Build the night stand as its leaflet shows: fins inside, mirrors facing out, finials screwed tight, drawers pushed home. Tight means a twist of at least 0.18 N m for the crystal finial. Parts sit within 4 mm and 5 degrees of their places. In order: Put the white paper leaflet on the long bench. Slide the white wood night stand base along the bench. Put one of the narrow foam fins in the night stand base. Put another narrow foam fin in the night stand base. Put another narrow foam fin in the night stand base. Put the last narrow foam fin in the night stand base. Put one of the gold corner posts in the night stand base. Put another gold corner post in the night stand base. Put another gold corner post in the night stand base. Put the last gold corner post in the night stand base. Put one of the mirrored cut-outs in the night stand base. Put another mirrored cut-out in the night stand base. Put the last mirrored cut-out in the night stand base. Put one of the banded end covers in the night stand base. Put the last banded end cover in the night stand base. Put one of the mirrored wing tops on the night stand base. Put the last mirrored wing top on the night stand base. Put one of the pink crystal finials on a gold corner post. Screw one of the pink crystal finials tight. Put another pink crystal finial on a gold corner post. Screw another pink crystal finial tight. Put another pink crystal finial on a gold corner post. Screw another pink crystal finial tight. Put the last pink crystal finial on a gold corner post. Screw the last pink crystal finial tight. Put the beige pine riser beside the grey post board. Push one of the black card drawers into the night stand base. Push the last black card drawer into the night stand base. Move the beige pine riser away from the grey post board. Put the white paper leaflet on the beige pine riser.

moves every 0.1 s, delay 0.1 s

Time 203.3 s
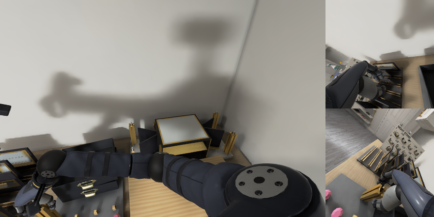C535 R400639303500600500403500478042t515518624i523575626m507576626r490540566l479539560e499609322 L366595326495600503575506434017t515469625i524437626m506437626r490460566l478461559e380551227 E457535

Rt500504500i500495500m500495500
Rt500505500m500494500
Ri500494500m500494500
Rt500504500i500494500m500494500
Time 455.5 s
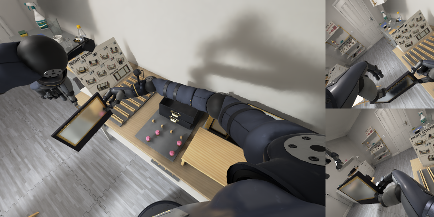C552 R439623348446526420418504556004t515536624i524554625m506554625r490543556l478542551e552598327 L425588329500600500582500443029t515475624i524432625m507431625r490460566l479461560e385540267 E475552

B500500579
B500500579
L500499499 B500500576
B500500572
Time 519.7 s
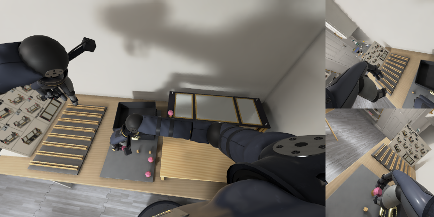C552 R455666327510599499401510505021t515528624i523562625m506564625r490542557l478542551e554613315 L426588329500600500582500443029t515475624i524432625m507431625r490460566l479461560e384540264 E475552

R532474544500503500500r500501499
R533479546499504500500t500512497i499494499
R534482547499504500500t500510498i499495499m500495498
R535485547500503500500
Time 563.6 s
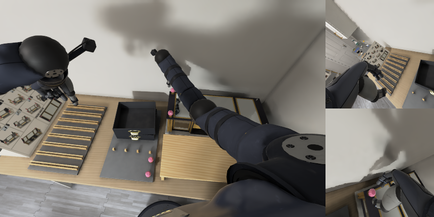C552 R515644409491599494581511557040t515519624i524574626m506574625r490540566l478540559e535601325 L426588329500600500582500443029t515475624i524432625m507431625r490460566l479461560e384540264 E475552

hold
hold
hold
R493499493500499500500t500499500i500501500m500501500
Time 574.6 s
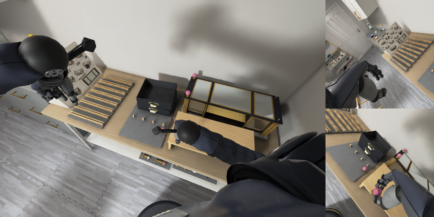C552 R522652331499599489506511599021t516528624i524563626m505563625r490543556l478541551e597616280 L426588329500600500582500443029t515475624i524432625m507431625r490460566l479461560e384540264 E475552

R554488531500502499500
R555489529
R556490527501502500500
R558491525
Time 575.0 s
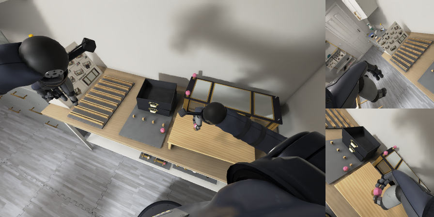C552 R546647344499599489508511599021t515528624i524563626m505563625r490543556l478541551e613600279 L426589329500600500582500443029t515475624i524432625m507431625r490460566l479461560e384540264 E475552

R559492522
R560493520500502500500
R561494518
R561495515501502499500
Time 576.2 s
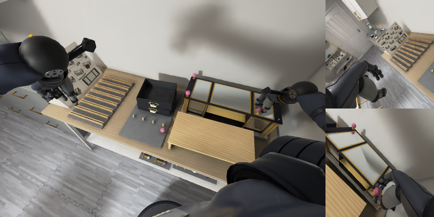C552 R626642360498599489515511598021t515528624i524563625m505563625r490543556l478541551e625583262 L426588329500600500582500443029t515475624i524432625m507431625r490460566l479461560e384540264 E475552

R561504499501502500500
R554511499
R543517499500501499500
R524521499
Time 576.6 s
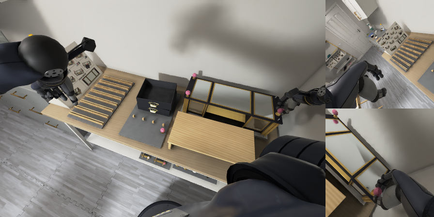C552 R650645360497599490517510598021t515528624i524563625m505563625r490543556l478541551e624584267 L426588329500600500582500443029t515475624i524432625m507431625r490460566l479461560e384540264 E475552

R507520500500501499500
R499513499
R499504499
hold
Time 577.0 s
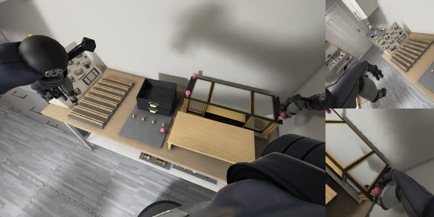C552 R654652359498599490518511598021t515528624i524563625m505563625r490543556l478541551e623585268 L426588329500600500582500443029t515475624i524432625m507431625r490460566l479461560e384540264 E475552

hold
R499502499502500499500
R499504499503500498500
R499506499502500498500e500501496
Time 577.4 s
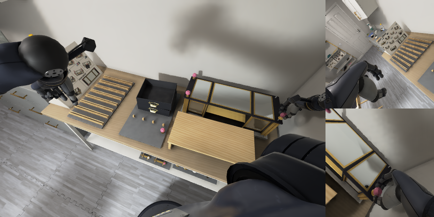C552 R654653359499600491518509598021t515528624i524563625m505563625r490543556l478541551e623587267 L426588329500600500582500443029t515475624i524432625m507431625r490460566l479461560e384540264 E475552

R500506499501500499500
R500506499
R500506500
R500504500
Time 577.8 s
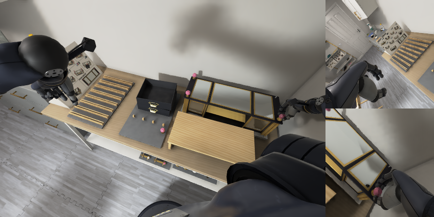C552 R654655359501600493518507598021t515528624i524563626m505563625r490543556l478541551e623587267 L426588329500600500582500443029t515475624i524432625m507431625r490460566l479461560e384540264 E475552

R500502500500502500500
R500502500500509500500
R501502500500517500500
R501502500500528500500e492516497
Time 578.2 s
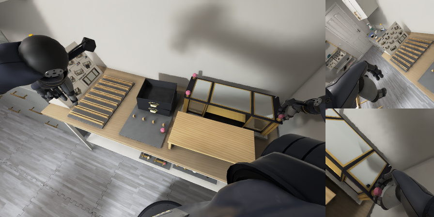C552 R654656360500600493527507596020t514528624i524563625m505563625r490543556l478541551e623587267 L426588329500600500582500443029t515475624i524432625m507431625r490460566l479461560e384540264 E475552

R501502500500538500500e483531501
R501502500500545500500
R501502499499550500500
R502502499499554500500
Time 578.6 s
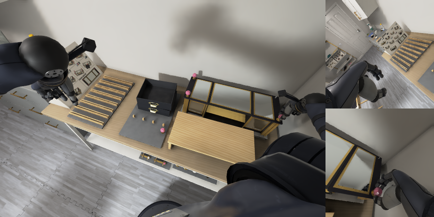C552 R654656360496600494568507573020t514528624i524563625m505564625r490543556l478541551e618596268 L426589329500600500582500443029t515475624i524432625m507431625r490460566l479461560e384540264 E475552

R502502499499555500500
R501502499499555499500
R501502499499554499500
R501502499500554500500
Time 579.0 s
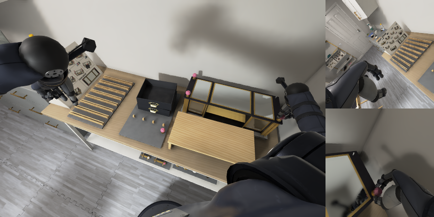C552 R655656360493600499600507493020t514528624i524563625m505563625r490543556l478541551e609602286 L426589329500600500582500443029t515475624i524432625m507431625r490460566l479461560e384540264 E475552

R501502499500555500500
R501501499499547500500
R501501499498532500500
R501501499499518500500
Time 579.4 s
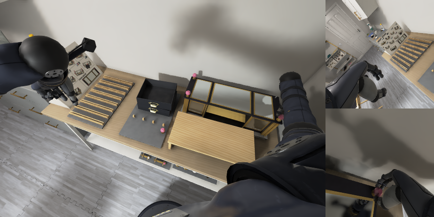C552 R655656359493600504571508430020t513528624i524562625m505564625r490543556l478541551e601596306 L426589329500600500582500443029t515475624i524432625m507431625r490460566l479461560e384540264 E475552

R501501499500508500500
hold
hold
hold
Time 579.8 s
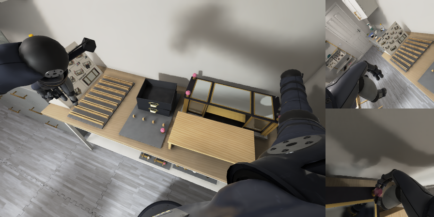C552 R655656359494600504563507423020t513528624i524562625m505564625r490543556l478541551e601594308 L426589329500600500582500443029t515475624i524432625m507431625r490460566l479461560e384540264 E475552

Rt504515496i499493498m501492497
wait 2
R500501500502500500500t502510498i499495499m500495498
R499501500504498500500t500502500i500499500m499499500
R499501500503491501500t500499500i500501500m499501500
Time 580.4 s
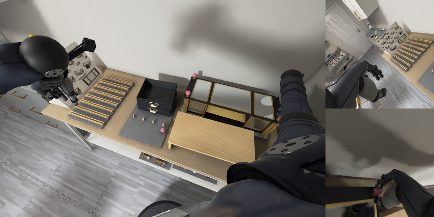C552 R655656359494600507564509424022t514527624i524563626m506564625r490543556l478541551e601596306 L426589329500600500582500443029t515475624i524432625m507431625r490460566l479461560e384540264 E475552

R499501500501482501500t500498500i500502500m500502500
R499501501500468500500t499497500i500503500m500504500e514512466
R499501501500454500500t500495500i500506500m500506500r500500501l500500501
R500500500500447500500i499507500m500507500r500498504l500499503
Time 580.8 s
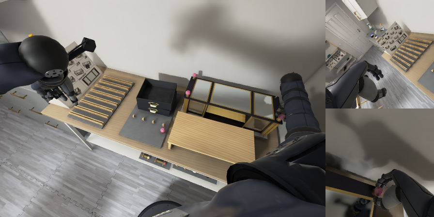C552 R654656359491599504591510460030t514524625i525567626m506569625r490543556l478541551e607601292 L426588329500600499582500443029t515475624i524432625m507431625r490460566l479461560e384540264 E475552

R500499499500447501500r500499503
R500499499501447501500t501499500m500502500r500498506l501498505
R500500500501446500500l500500503
R500500500501446500500m500499500r500500504l500500503e516487468
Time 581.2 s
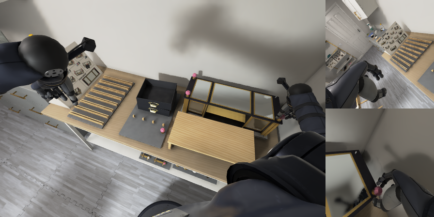C552 R654657359490599495592511537037t515521625i524572626m506573625r490540562l478539556e614601274 L426588329500600500582500443029t515475624i524432625m507431625r490460566l479461560e384540264 E475552

R500499501501447500500r500500502
R501498501501451500500r500500502l500500502
R501499500501454500500t500502500i500498500r500500502l501499502
R501499500501462501500t500510500i500494500m500491500l501499502e508485502
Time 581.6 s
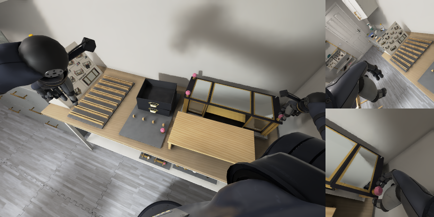C552 R654656359495599490550511586037t515521625i524573626m506572625r490540565l478540558e618595268 L426588329500600500582500443029t515475624i524432625m507431625r490460566l479461560e384540264 E475552

R501499501501474501500t500511500i500494500m500489500r500500501
R501500501501486500500t500505500i500494500m500495500
hold
R499500499500504500500t501512496i499495498m500495497r500500499l500500499
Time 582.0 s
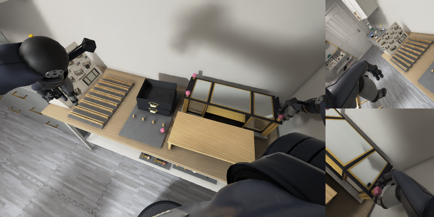C552 R654656359498599490519510598024t515527625i524566626m506566626r490540566l479539560e620592269 L426589329500600500582500443029t515475624i524432625m507431625r490460566l479461560e384540264 E475552

R500500499500513500500t501520493i499492497m500491496r500500497l501500497
R500500499500525501500t501518494e495511495
R500500500500538500500i499492498m500491497r500500497l501501497e484526500
R500500500499547500500t502518494i498491497m500490496r500500497l501500497
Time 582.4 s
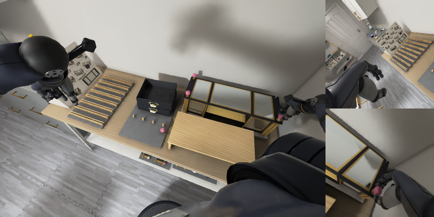C552 R654656359495599491544511589021t514530624i524565625m506566625r490540563l479539557e619593267 L426588329500600500582500443029t515475624i524432625m507431625r490460566l479461560e384540264 E475552

R500500500499551500500t503521493i498490497m500489496r500500497l500500498
R500500500500552500500t504524491i498488496m499487495r500500497l500500498
R500500500500553500500t504526490i498487496m499486495r500500497l500500498
R500499500499553500500l500501498
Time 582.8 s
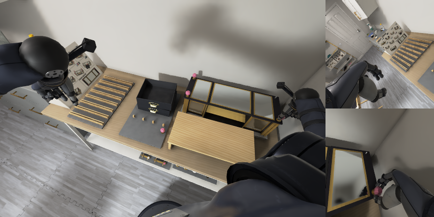C552 R654657359489599498596511526020t514530624i524565625m506565625r490540559l479539553e610604276 L426589329500600500582500443029t515475624i524432625m507431625r490460566l479461560e384540264 E475552

R500499500499553500500i498488496m500487495r500501498
R501499500499553500500t504525491l500501499
R501499500499553500500
R500499500499546500500t504523492i498490497m500488496r499501499l500501499
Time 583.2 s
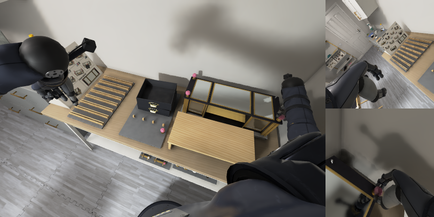C552 R654657359490599505591511459020t514530624i524564625m506565625r490541557l479540552e605605290 L426589329500600500582500443029t515475624i524432625m507431625r490460566l479461560e384540264 E475552

R500499500499533500500m500489496
R500499499500519500500t504522492r500501499l500501499
R500499499500508501500t505521493r500501499
R501499499500502501500t504518494i499492498m500490496
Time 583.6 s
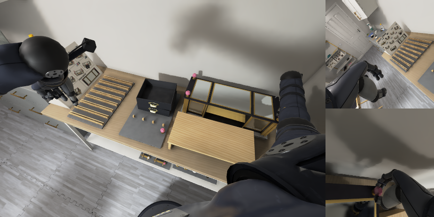C552 R654657359493599508565510425020t514530624i524565625m506565625r490542556l478542551e600599305 L426589329500600500582500443029t515475624i524432625m507431625r490460566l479461560e384540264 E475552

Rt503514496i499494498m500492497r500501499
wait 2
Rt503516495
R500499500
Rt504519494i498492498m499491496
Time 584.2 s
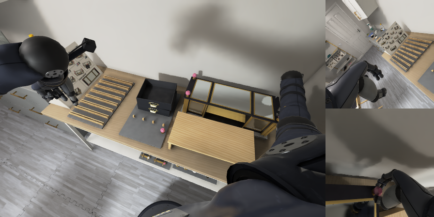C552 R654657359493599508565510425021t515529624i524565625m506565625r490543556l478542551e600598305 L426589329500600500582500443029t515475624i524432625m507431625r490460566l479461560e384540264 E475552

Rt502512497i499495499m500494498
Rt500502500i500499500m500499500
R500498500500496500500t500499500i500501500m501501500
R500498500500489500500t500498500i500503500m500503500
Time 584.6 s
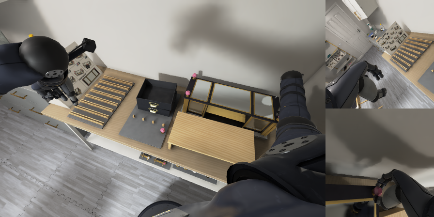C552 R654656359493599507567510426023t515528625i524566625m506566626r490543556l478542551e600599304 L426589329500600500582500443029t515475624i524432625m507431625r490460566l479461560e384540264 E475552

R500499500500478500500t500497500i500504500m500503500
R500501500500463500500t500494500i500505500m500505500r500499501l500499501
R500501499500452500500r500499502
R500500499500448500500r500500505l501498505e520507451
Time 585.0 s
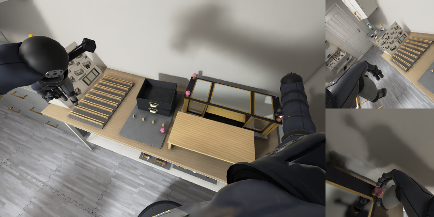C552 R654656359490599503594510468034t515523625i524571625m506571626r490542557l478541551e604605290 L426589329500600499582500443029t515475624i524432625m507431625r490460566l479461560e384540264 E475552

R500500499500448501500i500501500r500499504l501499504
R500499500501448501500r500498507l501498504
R500500501501447500500r500499505l500499504
R499500501501447500500r500500504l500500504
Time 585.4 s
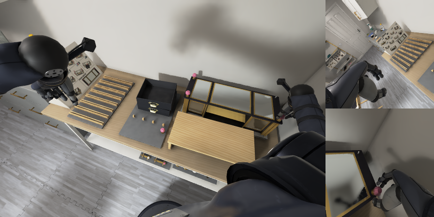C552 R654656359491599495589511543036t515521624i524572625m506572626r490540564l479539557e612603274 L426588329500600500582500443029t515475624i524432625m507431625r490460566l479461560e384540264 E475552

R500500500501449500500
R501499500501451501500
R501499500501455501500t500505500i500496500m500495500
R501500500501466500500t500508500i500492500m500492500
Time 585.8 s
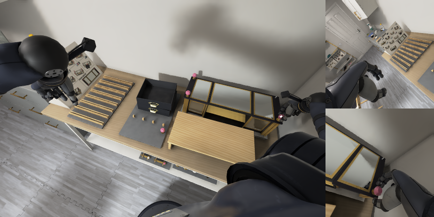C552 R654656359496599490538511592034t515522625i524571625m506571626r490541566l479539559e617597268 L426588329500600500582500443029t515475624i524432625m507431625r490460566l479461560e384540264 E475552

R500500501501478500500t501509498i499496499m500496498r500500499l500500499
R500500500t500502500i500498500m500497500r500499500l501500500
R500500500500499500500t500504499i500497499m500497499
R500499500500508500500t501516496i499491498m500491498r500500498l500500499
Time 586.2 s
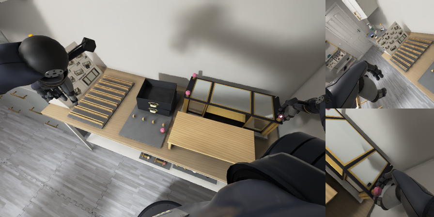C552 R654656359498599490520510597024t515527624i524567625m506566625r490540566l479539559e618596269 L426588329500600500582500443029t515475624i524432625m507431625r490460566l479461560e384540264 E475552

R500500499500517500500t503528490i498486496m499487494r500500497l500500497
R500500499500530500500t504531487i498485495m499485493e491514497
R500500499500541500500t504530488r500500497l501501497
R500500500500549500500i498485495r500500497
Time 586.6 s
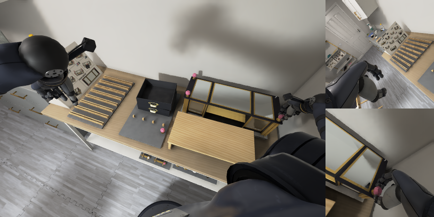C552 R654656359494599492557510582020t514530624i524565625m506564625r491540562l479540556e614601268 L426588329500600500582500443029t515475624i524432625m507431625r490460566l479461560e384540264 E475552

R500500500499552500500t504528489m499486494l500500498
R500500500500553500500t504526490i498486496m499487495r500500497l500500498
R500500500500553500500t504525491i498487496l500500498
R500499500499553500500t504524491m500488495r499501497l500501498
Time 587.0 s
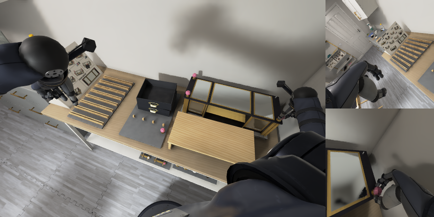C552 R654656359490599499598510519020t514530624i524565625m506564625r491540559l479540553e608606278 L426589329500600500582500443029t515475624i524432625m507431625r490460566l479461560e384540264 E475552

R500499500499553500500t504523492i497488497l500501498
R500499500499553500500i498489497m500489496
R500499500499552500500t504522493i498489497r500502499l500501499
R500499500499541501500m499490496
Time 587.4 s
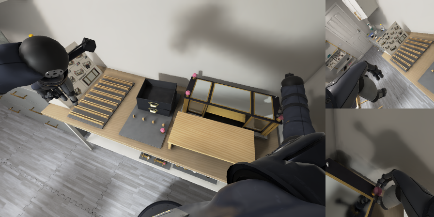C552 R654656359492599506583510445020t514529624i524565625m506564625r490541557l478541551e600604298 L426589329500600500582500443029t515475624i524432625m507431625r490460566l479461560e384540264 E475552

R500499500500527501500t504521493i498490497
R500499500500514500500t504520493r500501499
Rm500490496
hold
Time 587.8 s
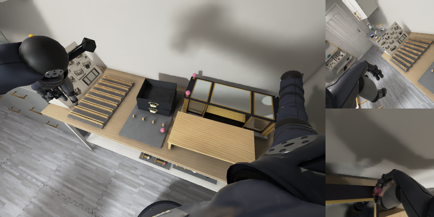C552 R654656359494599508566510425020t514529624i523565625m506564625r490543556l478542551e598600305 L426588329500600500582500443029t515475624i524432625m507431625r490460566l479461560e384540264 E475552

Rt504521493
Ri499489497
hold
Rt502513496i499493498m500493497
R501499500t500502500i499499500m500499500
R501499500500496500500t500499500i499501500m500501500
R500499500500489500500t500498500i500503500m500503500
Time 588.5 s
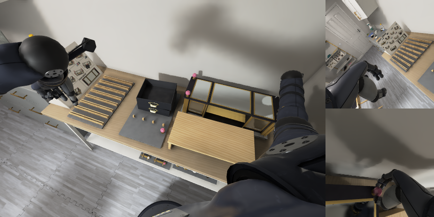C552 R654656359493599507567510427023t514527624i523566626m506565625r490543556l478542551e599600305 L426589329500600500582500443029t515475624i524432625m507431625r490460566l479461560e384540264 E475552

R500500500500478501500t500497500i500504500m500504500
R500501500500464501500t501494500i500506500m500506500r500499501l500499501e512515464
R500501500500453500500t501495500i500504500m500506500r500499502l500500503
R500500499500448500500m500503500r500500505l501498505
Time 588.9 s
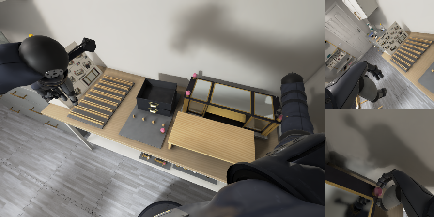C552 R654656359490599504590510459033t514523624i523571626m506570625r490542556l478541552e601604296 L426589329500600499582500443029t515475624i524432625m507431625r490460566l479461560e384540264 E475552

R499500499500447500500r500499504l500499503
R499500500501447500500r500498506l501498505
R500500500501448501500r500499505e518491464
R500500500500448501500r500500504
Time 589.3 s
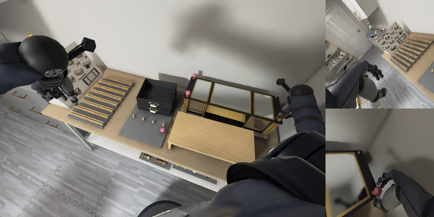C552 R654656359490599495589511543036t515521624i523572625m506572625r490540564l479539558e610605274 L426588329500600500582500443029t515475624i524432625m507431625r490460566l479461560e384540264 E475552

R500500500501448500500r500500502l500500501
R501500500501451500500l500500501
R501499500501456500500t500504500i500496500m500496500
R500499501501466501500t500508500i500492500m500492500
